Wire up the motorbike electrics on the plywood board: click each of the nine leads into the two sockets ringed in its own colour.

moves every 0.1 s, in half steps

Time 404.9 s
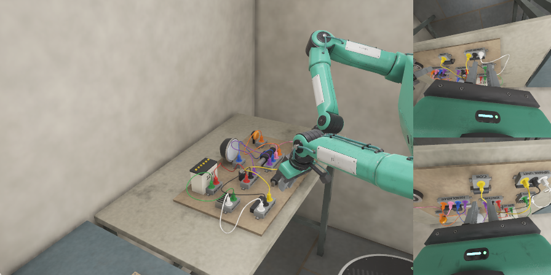C528 R577693552454585523455500411022e613594616 L552679486479592534416500446022e609613388

R515428496494500489540 L506496495498500501540
R512440498497500493540 L505496496499500498540
R509458498498500494532e512474506 L504496499500500500540
R506472498 L504498499500500500500
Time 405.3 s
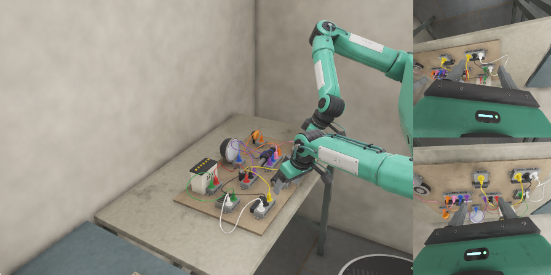C528 R579680551459589521455500411085e617586620 L552678485479592534416500446088e610613387

R504484499499500498500
hold
hold
hold
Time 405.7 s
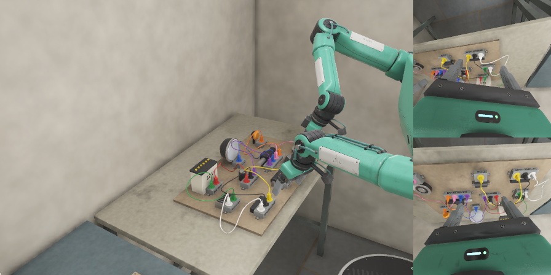C528 R579678551460589520455500411090e618585620 L552678485479592534416500446089e610613387

hold
hold
hold
hold
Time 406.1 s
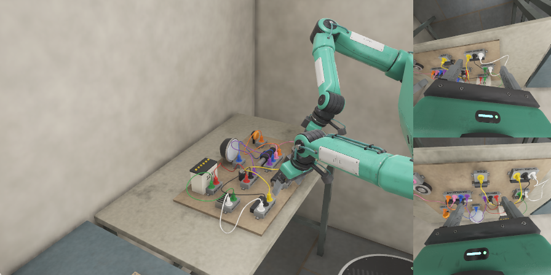C528 R579678551460589520455500411090e618585620 L552678485479592534416500446089e610613387

hold
hold
hold
hold
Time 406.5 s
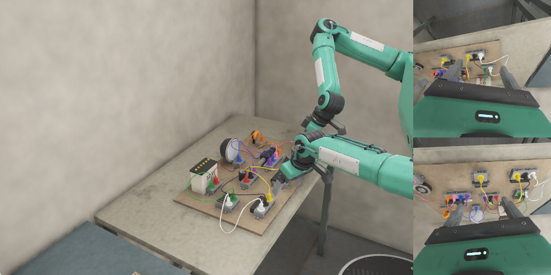C528 R579678551460589520455500411090e618585620 L552678485479592534416500446089e610613387

done
